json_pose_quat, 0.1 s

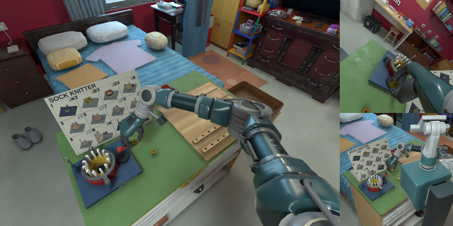R 539 -25 158, 1 0 -100, -22 98 0, 18, tips 16 30 124, 24 64 125, 6 62 125, -10 43 56, -22 42 51. Base. Head -20 47. Camera 129 -31 746, 64 -23 -73, -34 -94 0
{"arm": {"position": [0.539, -0.025, 0.158], "rotation": [0.007, -0.109, 0.994, 0.002], "gripper": 0.018, "thumb": [0.016, 0.030, 0.124], "index": [0.024, 0.064, 0.125], "middle": [0.006, 0.062, 0.125], "ring": [-0.010, 0.043, 0.056], "little": [-0.022, 0.042, 0.051]}, "base": [0.000, 0.000, 0.000], "head": [-0.349, 0.821]}

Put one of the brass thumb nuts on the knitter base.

{"arm": {"position": [0.512, 0.022, 0.157], "rotation": [0.004, -0.292, 0.956, -0.001], "gripper": 0.004, "thumb": [0.017, 0.047, 0.119], "index": [0.023, 0.056, 0.123], "middle": [0.005, 0.053, 0.121], "ring": [-0.010, 0.042, 0.056], "little": [-0.021, 0.042, 0.051]}}
